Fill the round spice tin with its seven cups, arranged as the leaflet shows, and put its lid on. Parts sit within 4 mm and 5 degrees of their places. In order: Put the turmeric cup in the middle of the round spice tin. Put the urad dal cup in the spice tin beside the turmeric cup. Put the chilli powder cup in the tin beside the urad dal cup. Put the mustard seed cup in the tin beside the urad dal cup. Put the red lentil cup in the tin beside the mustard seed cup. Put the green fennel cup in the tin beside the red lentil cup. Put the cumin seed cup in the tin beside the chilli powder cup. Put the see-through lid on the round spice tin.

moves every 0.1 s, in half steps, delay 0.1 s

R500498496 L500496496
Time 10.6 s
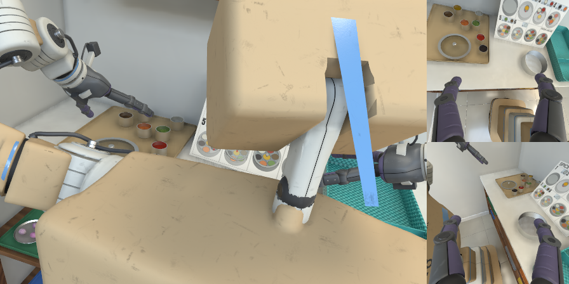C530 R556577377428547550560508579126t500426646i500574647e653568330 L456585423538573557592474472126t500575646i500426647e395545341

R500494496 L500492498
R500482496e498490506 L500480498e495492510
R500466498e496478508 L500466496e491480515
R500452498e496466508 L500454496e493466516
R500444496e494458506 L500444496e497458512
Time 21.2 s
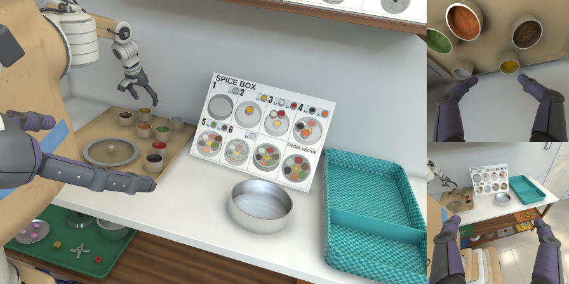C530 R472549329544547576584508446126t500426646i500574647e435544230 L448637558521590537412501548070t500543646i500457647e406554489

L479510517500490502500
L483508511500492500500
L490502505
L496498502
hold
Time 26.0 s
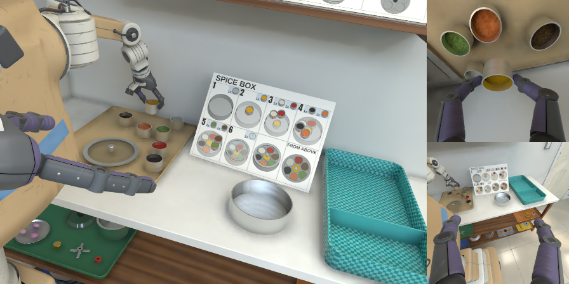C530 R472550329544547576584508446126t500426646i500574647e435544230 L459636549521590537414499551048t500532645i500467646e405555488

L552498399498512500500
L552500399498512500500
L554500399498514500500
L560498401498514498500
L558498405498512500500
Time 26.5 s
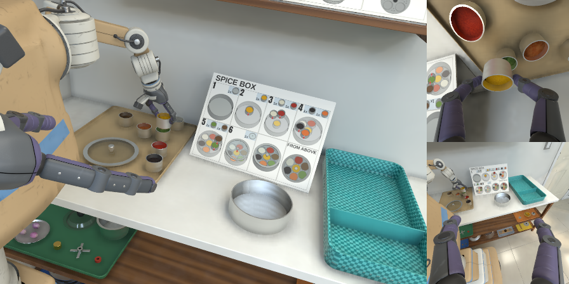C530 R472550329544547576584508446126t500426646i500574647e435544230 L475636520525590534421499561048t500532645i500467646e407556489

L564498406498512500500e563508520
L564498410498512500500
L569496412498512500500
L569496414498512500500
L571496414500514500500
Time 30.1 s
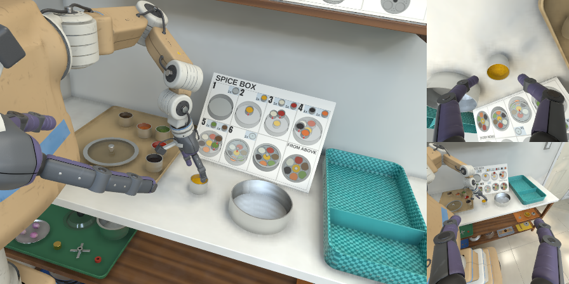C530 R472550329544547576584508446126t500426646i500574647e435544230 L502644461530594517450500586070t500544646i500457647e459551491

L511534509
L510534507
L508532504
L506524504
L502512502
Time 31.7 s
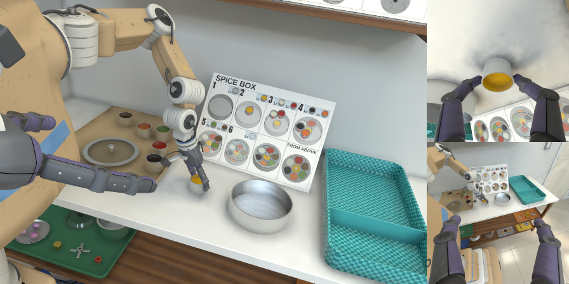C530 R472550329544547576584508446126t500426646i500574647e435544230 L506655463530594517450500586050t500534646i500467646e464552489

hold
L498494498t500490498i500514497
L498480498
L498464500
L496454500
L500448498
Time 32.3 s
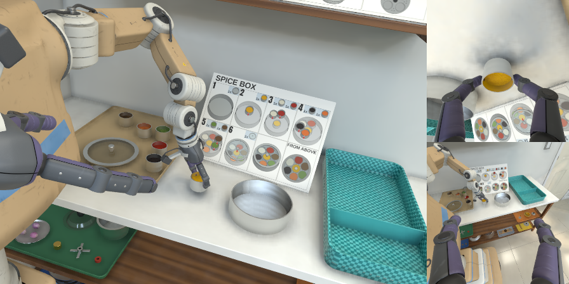C530 R472550329544547576584508446126t500426646i500574647e435544230 L506652463530594517450500586048t500533646i500468646e462552490

L510438493
L529434486
L556450473502502502500
L580468463
L591486455
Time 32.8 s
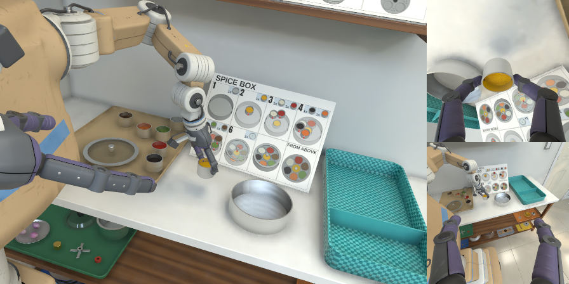C530 R472550329544547576584508446126t500426646i500574647e435544230 L512638461530594517450500587048t500533646i500468646e464550489

L591494455
L591496455
L585496459
L572496464
L560496470
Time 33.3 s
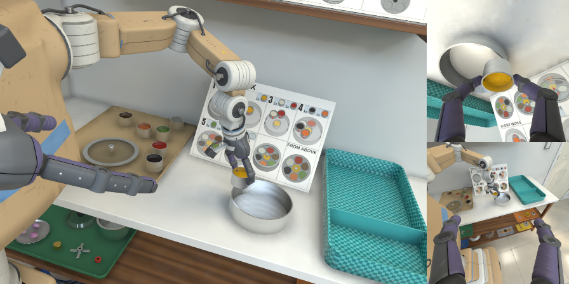C530 R472550329544547576584508446126t500426646i500574647e435544230 L537637450529594517450499587048t500533646i500468646e485549475

L546498477500502498500
L533500484
L523500487
L517498489
hold
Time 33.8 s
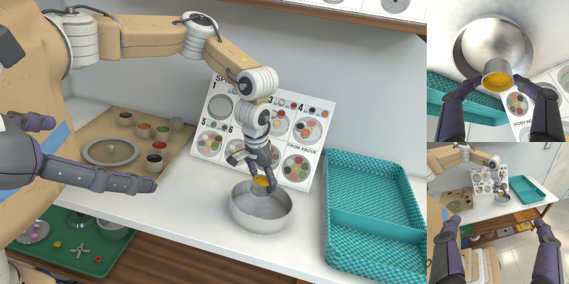C530 R472550329544547576584508446126t500426646i500574647e435544230 L549638444529594517451499587048t500533646i500468646e493549466

hold
L498496500500500498500
hold
L496500498
L496516498
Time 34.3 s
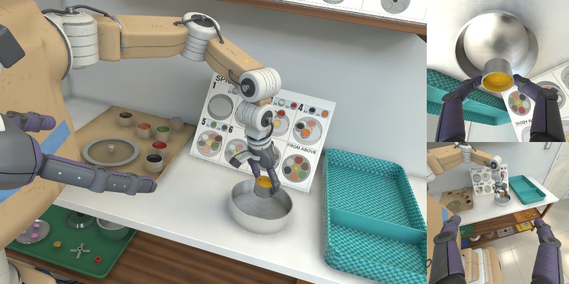C530 R472550329544547576584508446126t500426646i500574647e435544230 L550638444530594517451500587048t500533646i500468646e494549465

L498532496
L498544496
L498548498
L498544500
L498534500
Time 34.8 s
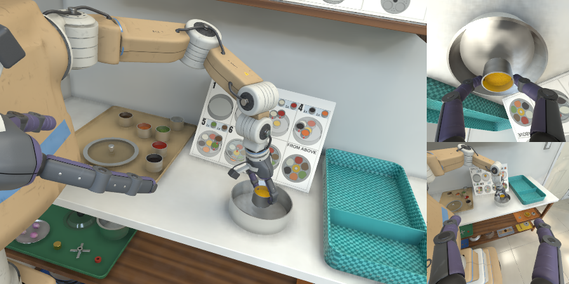C530 R472550329544547576584508446126t500426646i500574647e435544230 L551647443530594517451500587048t500533646i500468646e495554463

L496526500
L496520498e507506488
hold
L498500498
hold
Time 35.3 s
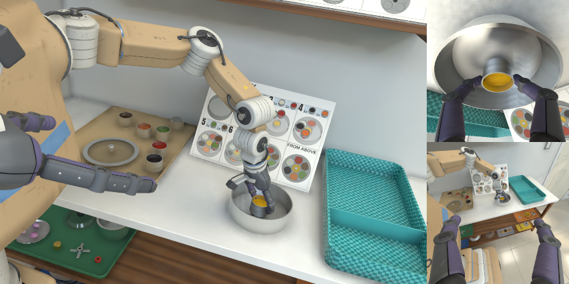C530 R472550329544547576584508446126t500426646i500574647e435544230 L551654443530594517451500587048t500533646i500468646e496557461

hold
L498496500t500493499i500511498
Lt500498500i500504500
L498494500t500501500i500499500
L496492500t500503500i500497500
L496480500t500505500i500495500
L498466500t500507500i500493500
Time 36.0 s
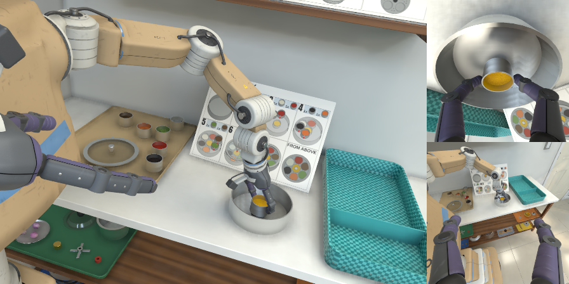C530 R472550329544547576584508446126t500426646i500574647e435544230 L551653443530594517451500587054t500536646i500465646e496556462

L494452500t500505500
L488444503500498500500i500497500
L463448520500496500500
L436462536502494500500
L417478549502492500500
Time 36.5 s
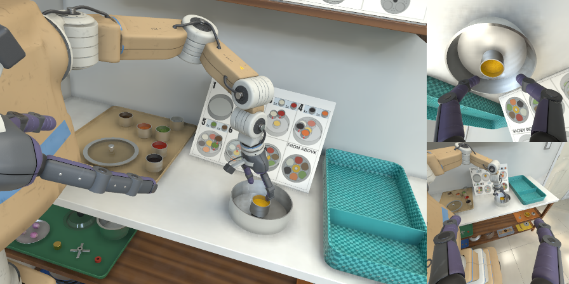C530 R472550329544547576584508446126t500426646i500574647e435544230 L546642446530594517450500586064t500541646i500460647e492552467

L406492556500490500500
L402500558500490500500
L400500558500490500500
L402498558502492502500
L406498558502492502500
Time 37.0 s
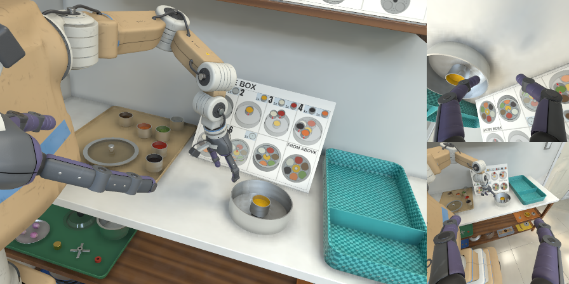C530 R472550329544547576584508446126t500426646i500574647e435544230 L519641463529593521442500582064t500541646i500460647e470551486

L412500565500492500500
L415500575500490500500
L425498582500492500500e382498531
L431498588500492500500e379502521
L438500590500492500500
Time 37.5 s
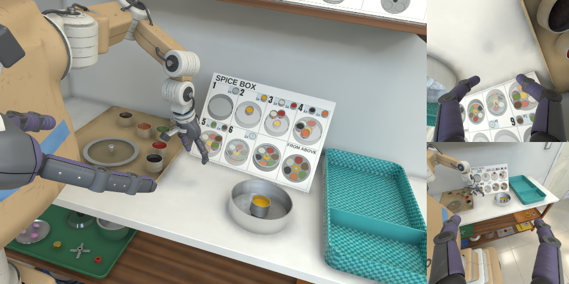C530 R472549329544547576584508446126t500426646i500574647e435544230 L500641480528593523437500577064t500541646i500460647e447550494

L446500595502492500500
L452498601502490498500
L458496602500490498500
L463496606500492498500e450500491
L467498606502492498500e466506494
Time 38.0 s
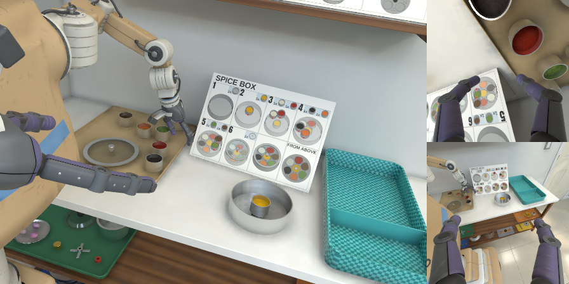C530 R472550329544547576584508446126t500426646i500574647e435544230 L487642506526593525431500572064t500541646i500460647e423548494

L471498606502492498500
L475498609502490500500
L481498607502490500500
L484498603502492498500
L487498587502494498500
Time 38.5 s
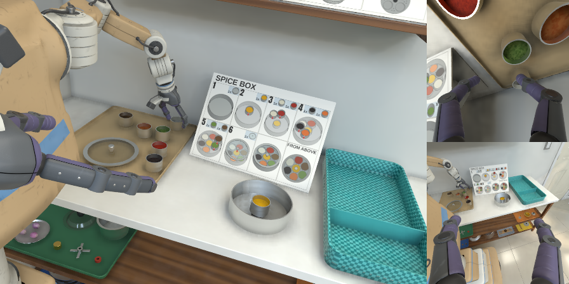C530 R472550329544547576584508446126t500426646i500574647e435544230 L481642535524593527426500567064t500541646i500460647e421549494

L489496575502494498500
L493496554502494500500
L494496540
L494496530502496500500
L495496522
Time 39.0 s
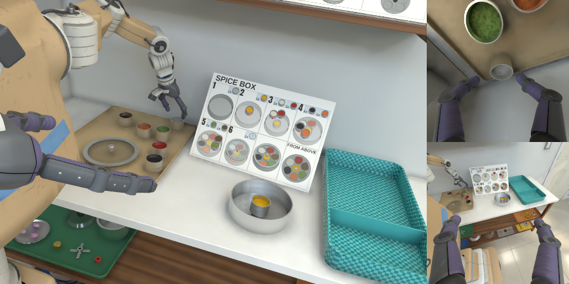C530 R472550329544547576584508446126t500426646i500574647e435544230 L479642552524593528423500563064t500541646i500460647e431550495

L495496512
hold
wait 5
L496496498
hold
hold
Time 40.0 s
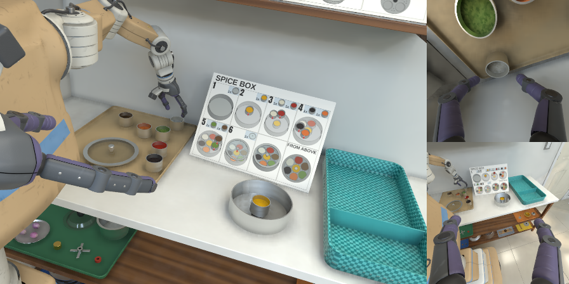C530 R472550329544547576584508446126t500426646i500574647e435544230 L479642554523593529422500563064t500541646i500460647e431550495

hold
L502512502t500503500i500497500
L506528504
L507534508
L507530508
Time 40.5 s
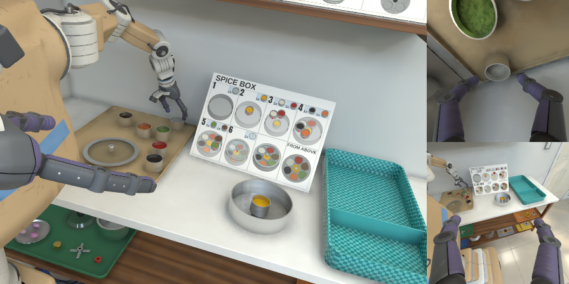C530 R472550329544547576584508446126t500426646i500574647e435544230 L480647555523593529422500563069t500543646i500458647e434552495

L506526506
L504520506
L502510504
hold
hold
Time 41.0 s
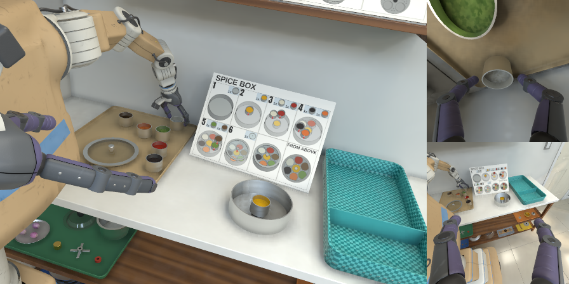C530 R472550329544547576584508446126t500426646i500574647e435544230 L481653557523593529422500563070t500544646i500458647e441558494

hold
Lt500488500i500512500
hold
Lt500488500i500512500
Lt500498499i500504499
Lt500495499i500508499
Lt500492498i500513497
Lt500491498
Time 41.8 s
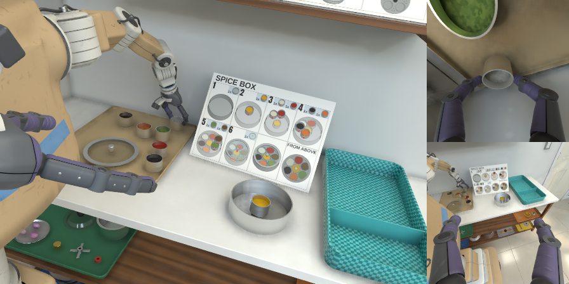C530 R472550329544547576584508446126t500426646i500574647e435544230 L481653557523593529422500563049t500533646i500467647e441558494

Lt500490498i500514497
L496486498
L496470498
L496454496
L496442496500504500500
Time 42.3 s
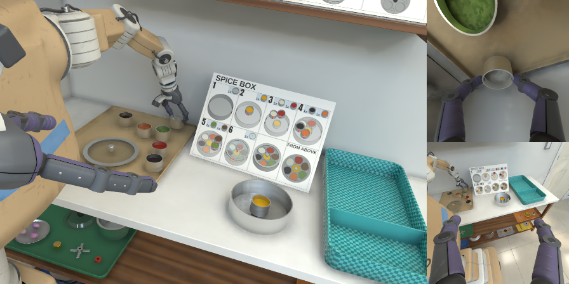C530 R472550329544547576584508446126t500426646i500574647e435544230 L481648557523593529422500563048t500533646i500468646e438554495

L497442480500512500500
L497444452500524500500e440468500
Re504502502 L499456426500534498500e428472496
L498474408498538498500
L498490398498540500500
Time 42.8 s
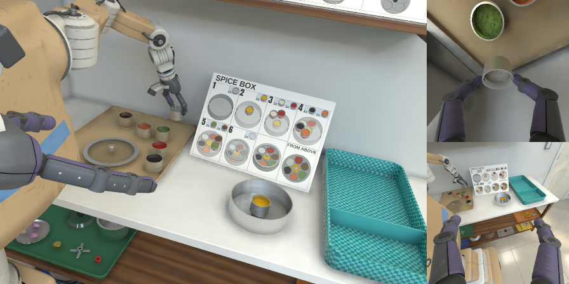C530 R472550329544547576584508446126t500426646i500574647e435545230 L481637546529592525435499576048t500533646i500468646e427547495

L498498394498540500500
L500500394498540500500
L500500396498538500500
L504500394498538500500e472498492
L510500396498538500500
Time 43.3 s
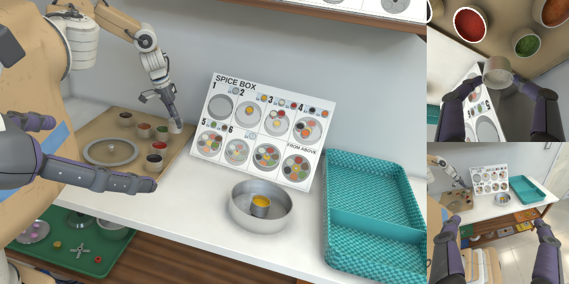C530 R472550329544547576584508446126t500426646i500574647e435545230 L482636519535593514465499594048t500533646i500468646e414542492

L520498399498540500500
L528498402498540500500
L538498406498538500500
L550498409498538500500
L559498415498540500500
